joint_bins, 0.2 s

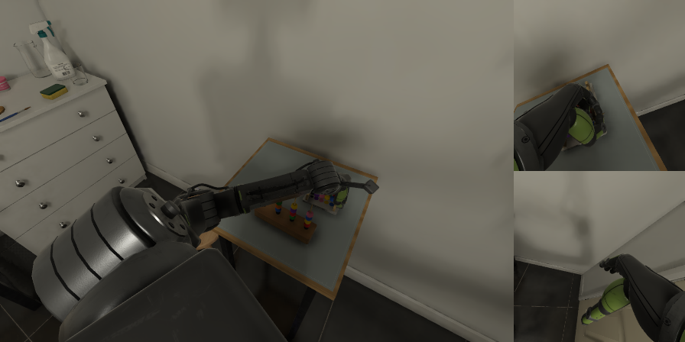R joints 92 60 -58 114 -105 97 -132, 465 -267 394, 0 0 -100, 100 0 0, 96, tips 15 -12 123, 21 106 124, 4 106 125, -13 107 122, -28 104 102. L joints 24 35 -29 95 19 -65 60, 557 255 34, 12 -24 -96, -91 -41 -2, 0, tips 18 -38 106, 20 -51 108, 6 -45 62, -10 -43 56, -22 -42 51. Torso joints 444. Base. Head 51 46. Camera 74 62 635, 43 55 -72, 78 -62 0

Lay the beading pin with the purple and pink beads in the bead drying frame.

128 128 128 128 128 128 128 255 128 128 128 128 128 128 128 128 128 128 128 128 128 128 128 127 126 127 124 126 133 128 0 128 128 128 128 128 128 128 128 128 128 128 128 128 128 128 128 128 128 128 128 128
